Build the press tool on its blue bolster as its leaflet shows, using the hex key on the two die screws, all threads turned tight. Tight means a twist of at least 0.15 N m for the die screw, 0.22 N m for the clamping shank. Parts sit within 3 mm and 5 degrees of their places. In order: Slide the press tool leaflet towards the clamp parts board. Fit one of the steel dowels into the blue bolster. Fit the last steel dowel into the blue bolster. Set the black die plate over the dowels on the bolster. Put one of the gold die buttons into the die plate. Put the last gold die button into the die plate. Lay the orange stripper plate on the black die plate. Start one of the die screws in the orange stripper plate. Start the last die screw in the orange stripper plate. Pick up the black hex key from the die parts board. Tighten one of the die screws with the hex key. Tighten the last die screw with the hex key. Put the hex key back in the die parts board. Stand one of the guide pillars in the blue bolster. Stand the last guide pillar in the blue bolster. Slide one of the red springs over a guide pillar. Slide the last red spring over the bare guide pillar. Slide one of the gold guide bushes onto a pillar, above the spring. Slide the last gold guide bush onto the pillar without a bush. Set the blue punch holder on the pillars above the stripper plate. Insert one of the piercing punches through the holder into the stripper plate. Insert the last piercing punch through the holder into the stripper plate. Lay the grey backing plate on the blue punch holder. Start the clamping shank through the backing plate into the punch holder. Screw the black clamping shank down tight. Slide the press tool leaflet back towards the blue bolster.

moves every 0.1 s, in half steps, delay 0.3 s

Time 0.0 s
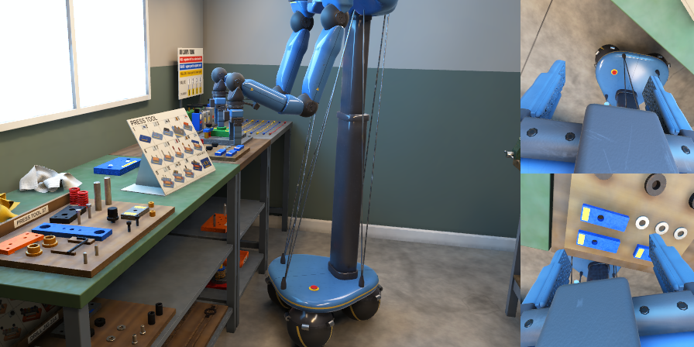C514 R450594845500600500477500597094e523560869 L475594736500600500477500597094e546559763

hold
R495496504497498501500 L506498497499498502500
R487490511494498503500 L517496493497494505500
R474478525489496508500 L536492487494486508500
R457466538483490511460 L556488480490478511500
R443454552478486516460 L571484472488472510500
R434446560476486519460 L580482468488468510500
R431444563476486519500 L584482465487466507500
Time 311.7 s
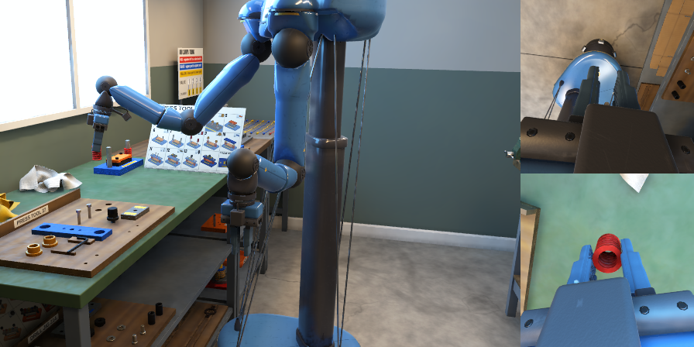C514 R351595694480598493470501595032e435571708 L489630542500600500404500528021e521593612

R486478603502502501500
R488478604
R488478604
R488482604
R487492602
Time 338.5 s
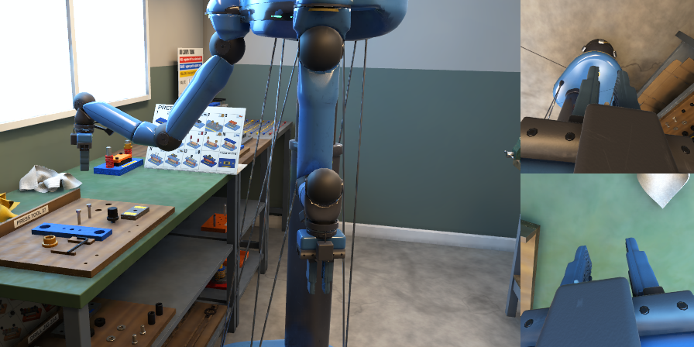C514 R343611682494600501470497595043e422578665 L532629493500600499401500489021e536593570

R503500490
R504498475501500503500
R506498449502500505500
R510498429501500507500
R514498413499500506500
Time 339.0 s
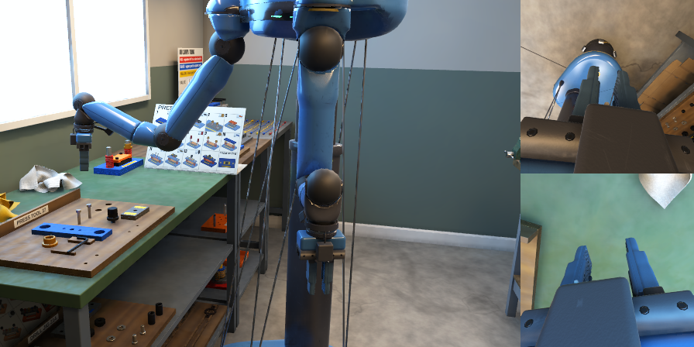C514 R343611680494600501470497595043e422578665 L532629493500600499401500489021e536593570

R515498402499500506500
R515498397497500505500
R515498397
R515498397496498503500
R516500396496498503500
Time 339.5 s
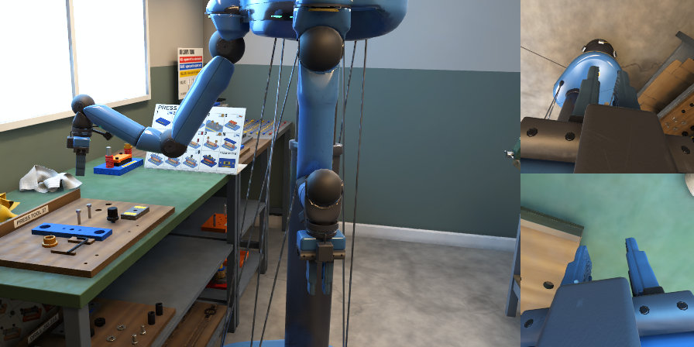C514 R346610660488599502471495595043e428582656 L532630493500600499401500489021e536593570

R516500396496500500500
R518498397
R518498397496500498500
R517498398495498497500
R517498398496498495500
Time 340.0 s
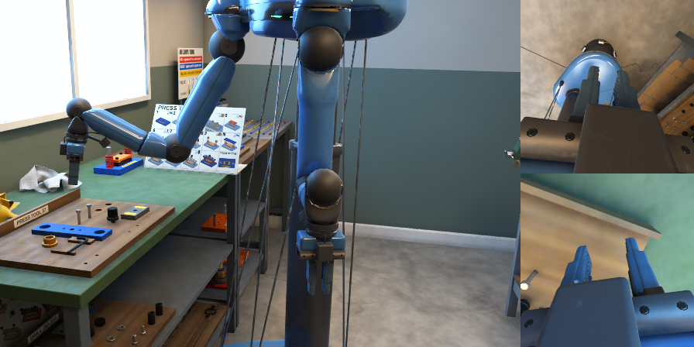C514 R351610631485599499470496595043e431584647 L532630493500600499401500489021e536593570

R518498397498500495500
R518498397498500495500
R518496397498500495500
R520498398499500493500
R519498399502500492500
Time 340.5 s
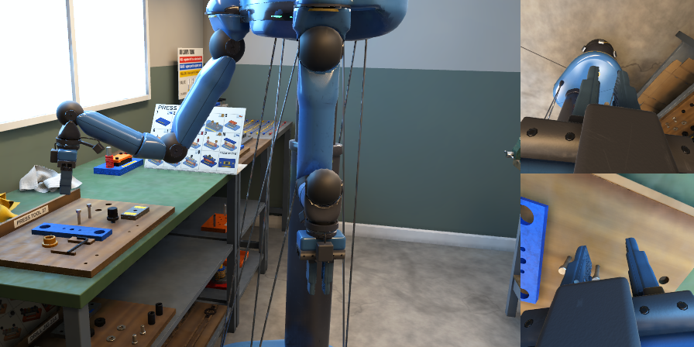C514 R356610603489599497470499595043e430581636 L532630493500600499401500489021e536593570

R519498399502500492500
R519498399502498492500
R519506399504498493500
R516516405503500495500
R514532422
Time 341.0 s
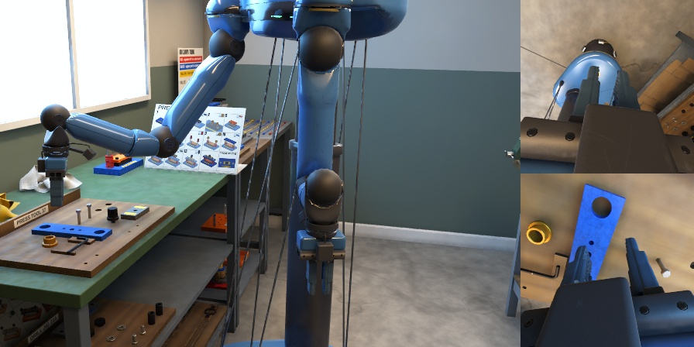C514 R361609574495600498470500595043e425573621 L532630493500600499401500489021e536593570

R511544445498500499500
R506542471
R500530491
R498514499
hold
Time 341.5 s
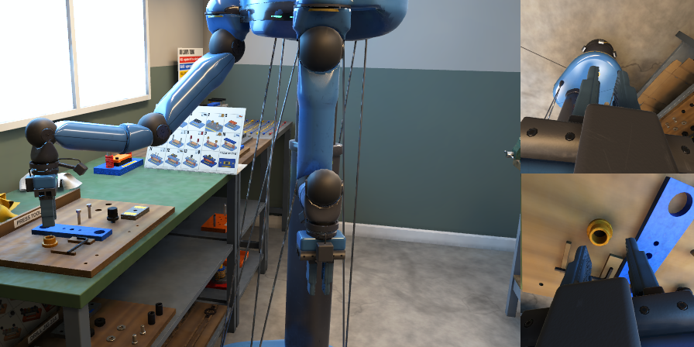C514 R365616551500600501470499595043e422561606 L532630493500600499401500489021e536593570

hold
hold
R500504500
R500512500
R498520499
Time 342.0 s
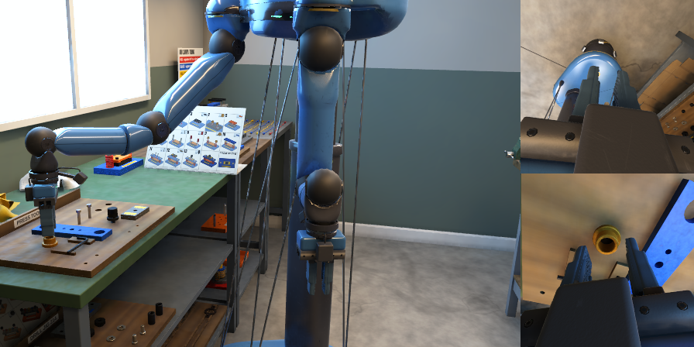C514 R365620550500600500470500595043e422561606 L532630493500600499401500489021e536593570

R498524499
R500520500
R502514501
hold
hold
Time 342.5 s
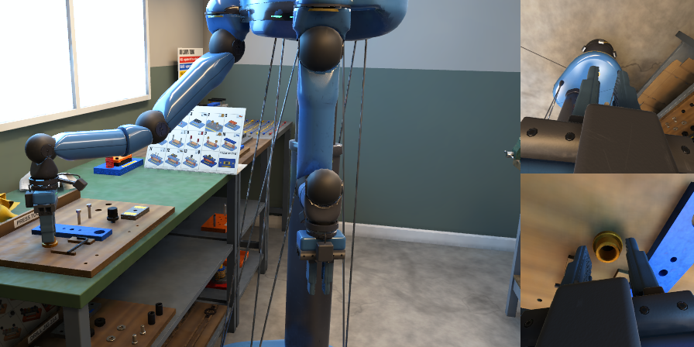C514 R365625549500600500470500595043e422560605 L532630493500600499401500489021e536593570

R499500502500500500460
R499500502500500500460
R500498500500500500460
hold
R500500500500500500470
hold
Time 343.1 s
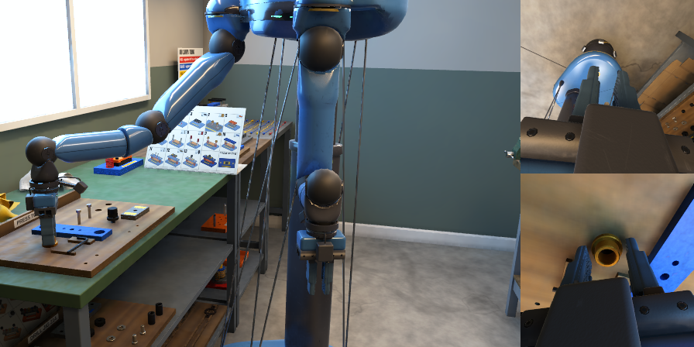C514 R365626550500600500470500595038e422560606 L532630493500600499401500489021e536593570

hold
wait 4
R502488501
R501472503
R498452512
R494440529
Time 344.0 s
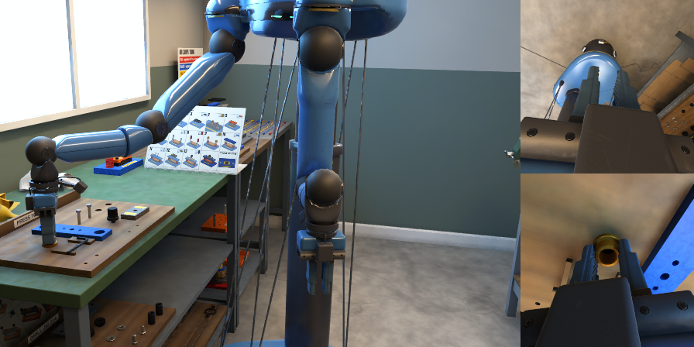C514 R365626550500600500470500595028e422560605 L532630493500600499401500489021e536593570

R489456555
R484484582
R482504599
R480510607
R480510607
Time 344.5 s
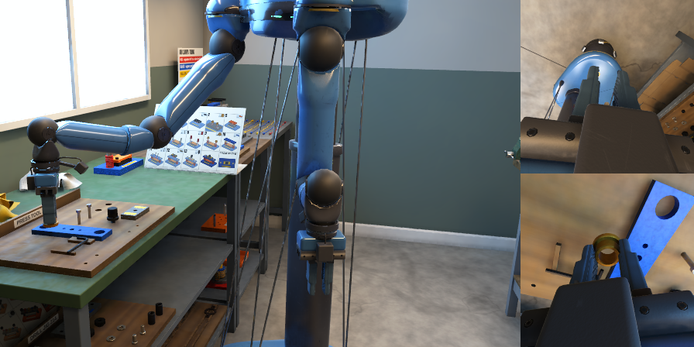C514 R363615558499600500470500595028e423564610 L532630493500600499401500489021e536593570

R481510605
R483510597
R485508585
R489506560
R493502535
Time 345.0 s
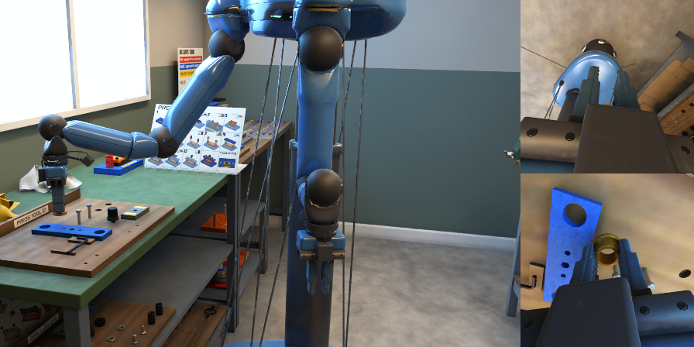C514 R358618587500600499470500595028e425575626 L532630493500600499401500489021e536593570

R498500517
hold
hold
hold
hold
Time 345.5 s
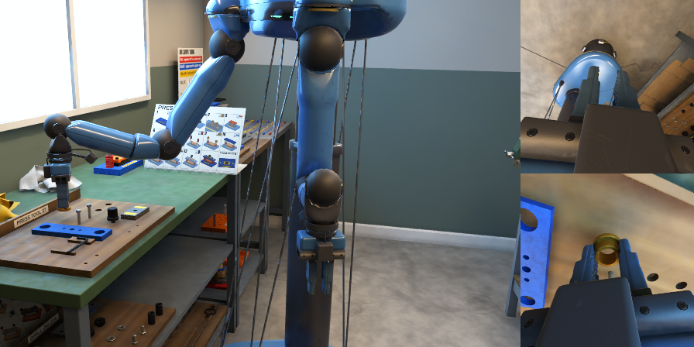C514 R356619599500600500470500595028e426578633 L532630493500600499401500489021e536593570

B499499500
B494495500
B484487500
B474480499
B469476499
B471477499
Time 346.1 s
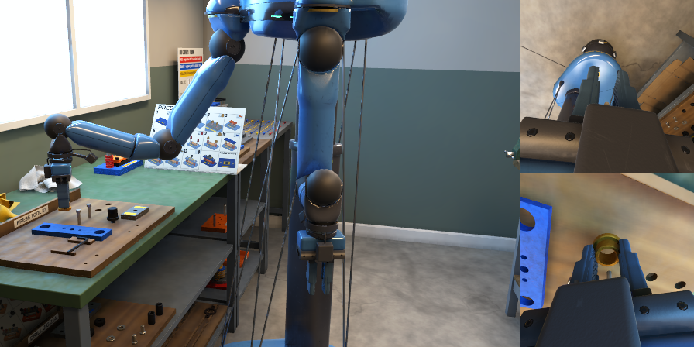C514 R356619601500600500470500595028e426578634 L532630494500600500401500489021e536593571

B477481500
B488490500
hold
hold
hold
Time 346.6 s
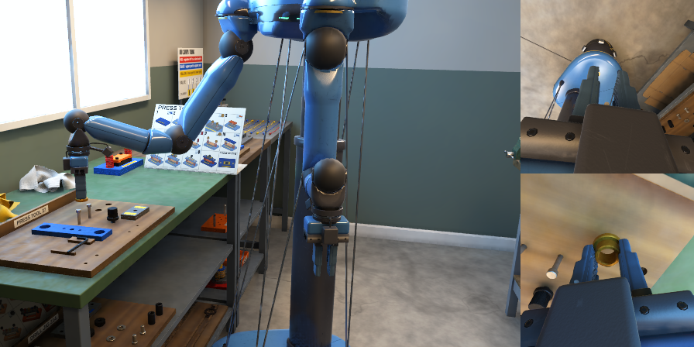C514 R361618621499600499470501595028e431578652 L537629515500600499401499490021e541593589

hold
hold
hold
hold
hold
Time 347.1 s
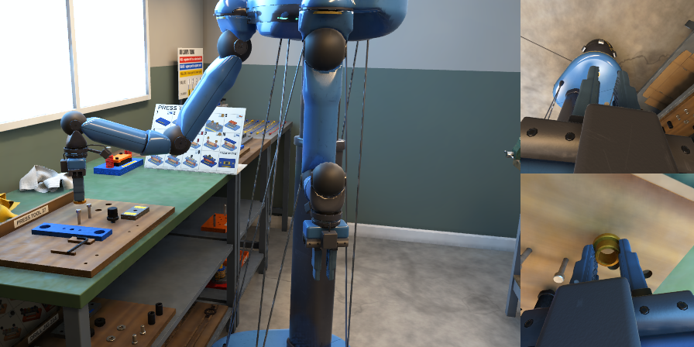C514 R361619618500600500470500595028e431578652 L537630512500600500401500489021e541593589

hold
R500498500
R500496513
R498492530499500502500
R493488553498500504500
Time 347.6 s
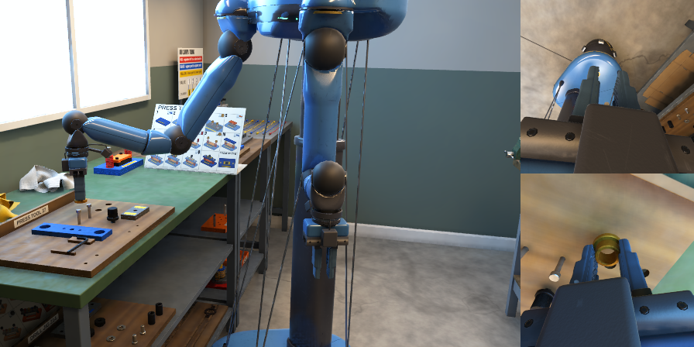C514 R361619619500600500470500595028e431578653 L537630512500600500401500490021e541593590

R489482573497500505500
R487480590498500508500
R484476600498500512500
R483476606499500515500
R483476606501500514500
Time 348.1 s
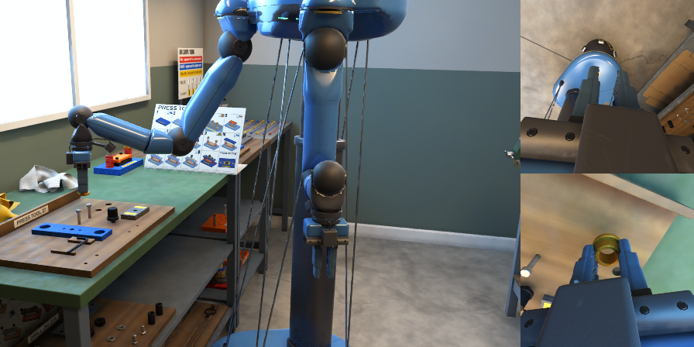C514 R359616633496600498470501595028e433580658 L537630513500600499401500490021e541593590

R483476606502502513500
R483476606503502511500
R484476604505500507500
R484476604506500505500
R484474607504500505500
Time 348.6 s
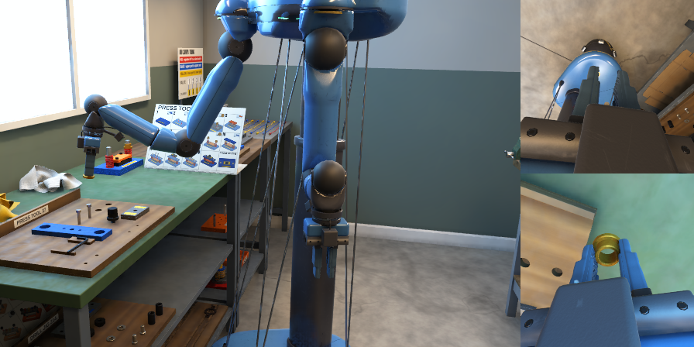C514 R354609662484599498471497596028e436584670 L537630513500600499401500490021e541593589

R487476606504500505500
R484476607505502503500
R484476607506502501500
R487476606507502499500
R487476606505500498500
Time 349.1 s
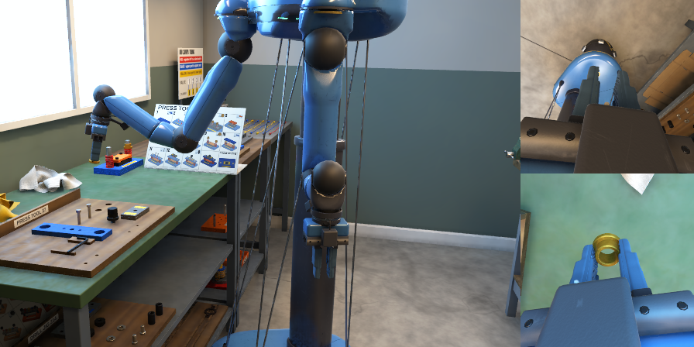C514 R350603691479598502471492595028e434582680 L537630513500600499401500490021e541593589

R485474605504500497500
R488474604503502495500
R490476605502500492500
R489478603499500488500
R491482599495500484500
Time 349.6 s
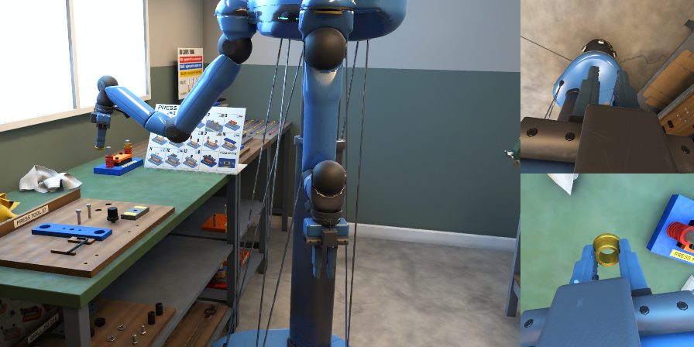C514 R346596721481598506471489595028e426576692 L537630513500600499401500490021e541593589

R492492593492500480500
R494512580493500483500
R494532563497500489500
R498536535498500495500
R501528512
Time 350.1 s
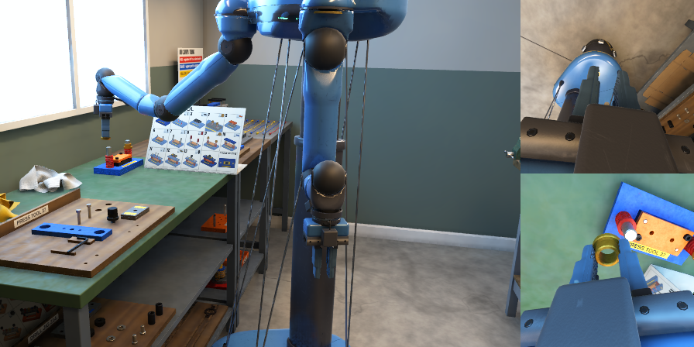C514 R344593748496600501470497595028e414559709 L537630513500600499401500490021e541593589

R500514500
R499504497
hold
hold
R502506501
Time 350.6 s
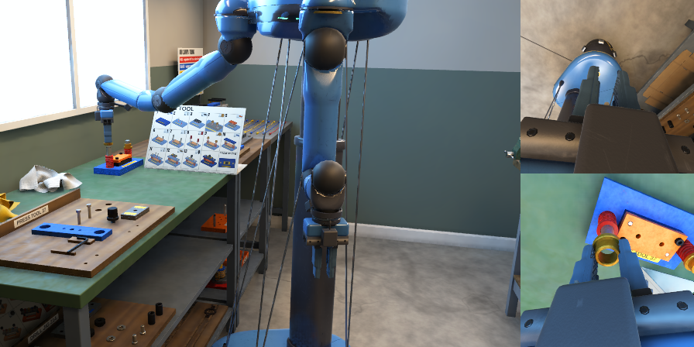C514 R343600755500600500470500595028e412552714 L537630513500600499401500490021e541593589

R502512501
R503520499
R501526498
R500534500
R500538500
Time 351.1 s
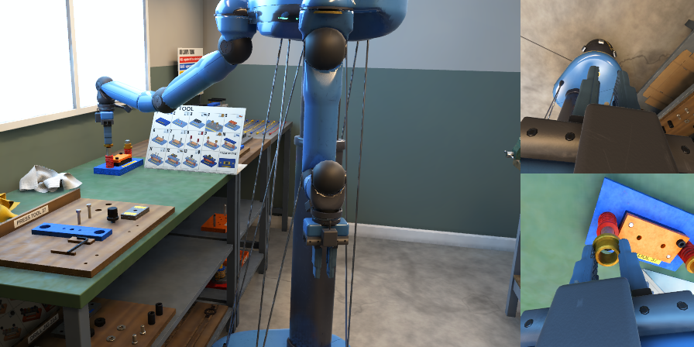C514 R343602755500600500470500595028e412552714 L537630513500600499401500490021e541593589

R502530501
R502520501
R500510500
R501504498501500498511
hold
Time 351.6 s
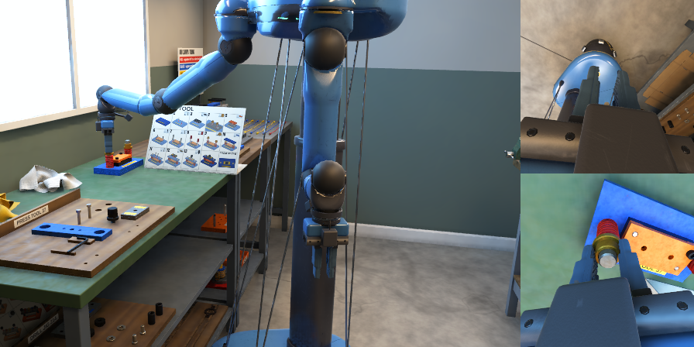C514 R343611755500600500470500595028e412553714 L537630513500600499401500490021e541593590

hold
hold
hold
hold
hold
hold
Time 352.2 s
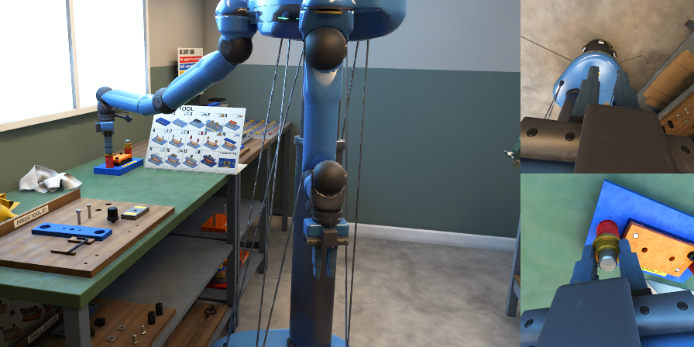C514 R343612755500600501470500595028e412553714 L537630513500600499401500490021e541593590

hold
hold
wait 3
R501498503
hold
hold
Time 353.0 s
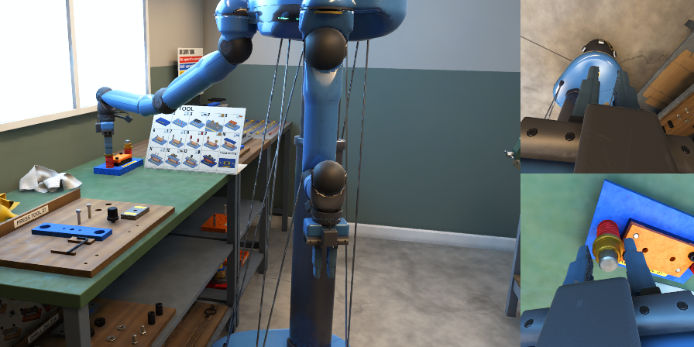C514 R343612755500600500470500595039e412553714 L537630513500600499401500490021e541593589

hold
R500488500
R500472496
R502452483499502502500
R505440464500504504500
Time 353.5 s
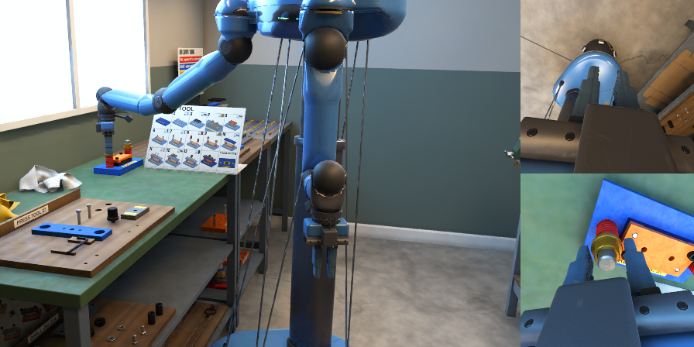C514 R344612755500600500470500595039e412552714 L537630513500600499401500490021e541593589

R509448435503506508500
R513466407505508512500
R513484394507508517500
R512494391506508519500
R512502391503508520500
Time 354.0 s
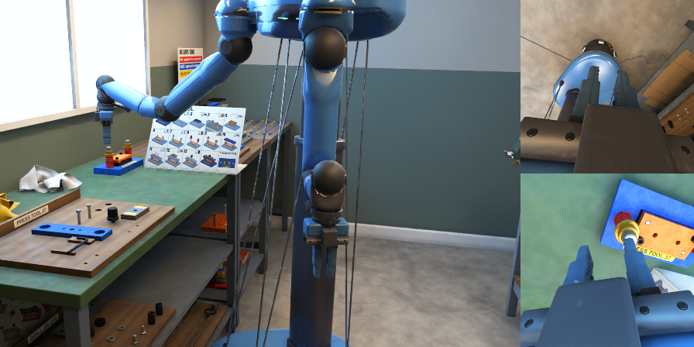C514 R345599745495600502473497596039e415559709 L537629513500600499401500490021e541593590

R512504391500508518537
R515504390497508514500
R515504390495508509500
R515506390492506507500
R515504390492506507500
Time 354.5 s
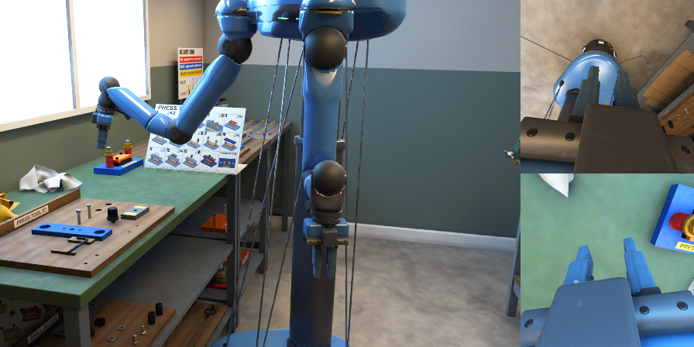C514 R348598715478597507482489598039e427577691 L537630513500600499401500490021e541593590

R517504391491508504500
R517504391489508503500
R517504391489506503500
R515504390490506502500
R517504389489506499500
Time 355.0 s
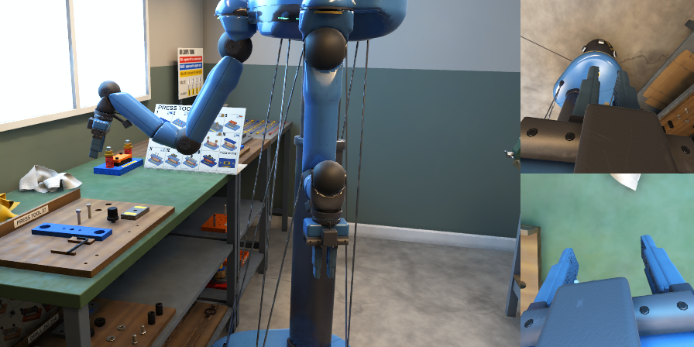C514 R352599685472596503490495599076e436584679 L537630513500600499401500490021e541593590

R517504389490506497500
R517504391490506497500
R517504391488506496500
R518504392489508494500
R518504392492508494500
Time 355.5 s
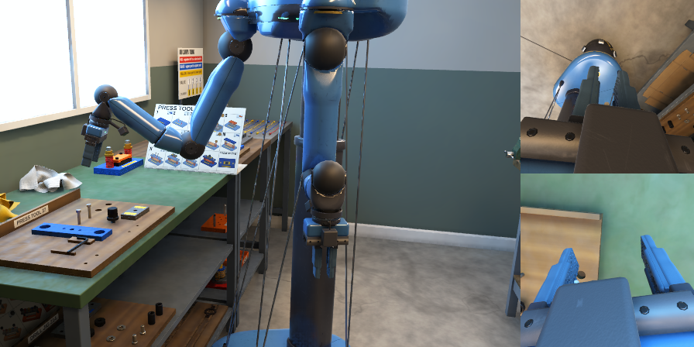C514 R357600654472596496497503600076e440585669 L537630513500600499401500490021e541593590

R519502390493506492500
R519504390494506490500
R518504392496506491500
R520504393497508489500
R520502393498508487500
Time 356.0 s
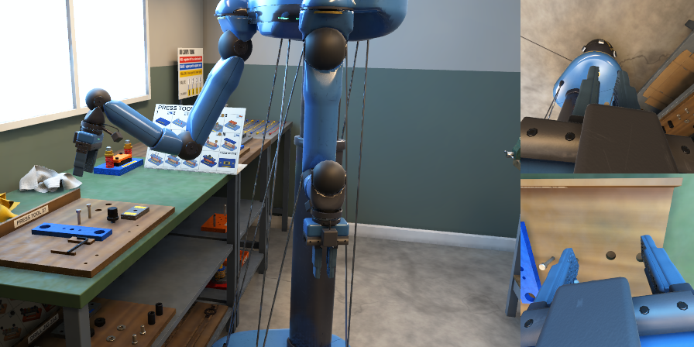C514 R362601624478597490504511599076e439584659 L537630513500600499401500490021e541593590

R519504395500508487500
R521508396506508485500
R523516397508506484500
R520532402508506484500
R517548412507508488500
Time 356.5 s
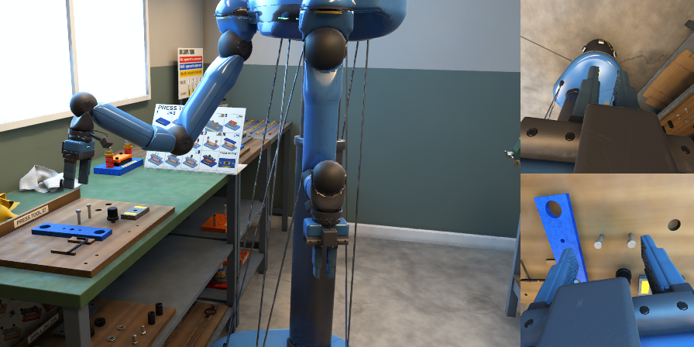C514 R367603594488599492513510599076e434576644 L537630513500600499401500490021e541593590

R513562437504506493500
R507570461502502496500
R502558483501500498500
R500536496500500500500
R499516502
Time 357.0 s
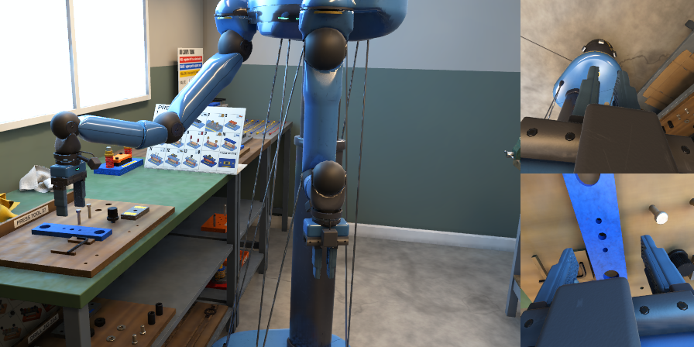C514 R372615571500600500520500598076e429564628 L537630512500600499401500490021e541593590

R499504502
hold
hold
R500504500
R500510500
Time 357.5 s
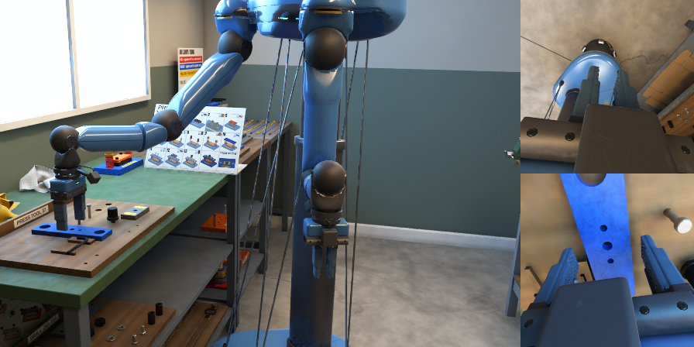C514 R372622570500600500520500598076e428562626 L537630513500600499401500490021e541593590

R500518500
R500524500
R500520500
R500512500
R500506500
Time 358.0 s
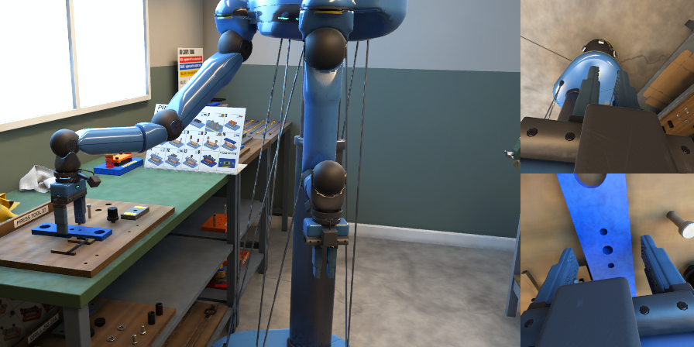C514 R372626570500600500520500598076e428562626 L537630513500600499401500490021e541593590

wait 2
R500498500500500500460
R500498500500500500460
R500500500500500500460
hold
R500500500500500500460
